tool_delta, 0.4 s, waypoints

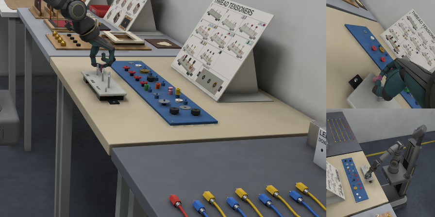R -156 430 1683, 0 100 0, 90 0 45, 3, tips 15 27 90, 15 48 92, 5 37 53. Base. Camera 470, 3 31 95, 100 -8 0

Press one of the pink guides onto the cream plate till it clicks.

R500500503500500500497t501506498i501494497m500500500 B500500500
